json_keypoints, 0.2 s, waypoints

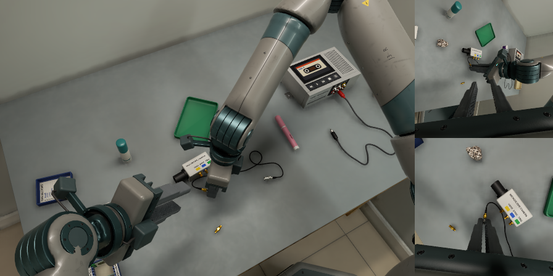R 489 -258 805, 8 13 -99, 2 -99 -12, 8. L 542 -144 1014, -35 -61 -71, -28 -65 70, 34. Camera 459 63 1596, 8 -51 -86, -97 -22 3
{"right": {"points": [480.2, -273.5, 923.4, 489.1, -244.6, 806.4, 489.6, -272.2, 802.9]}, "left": {"points": [584.4, -70.5, 1098.6, 534.2, -161.4, 1032.6, 549.5, -126.1, 994.5]}}

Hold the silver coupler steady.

{"right": {"points": [453.0, -315.6, 926.1, 472.6, -265.7, 818.2, 481.7, -283.5, 813.6]}, "left": {"points": [571.6, -94.4, 1071.3, 521.2, -185.0, 1005.2, 537.1, -149.9, 967.1]}}
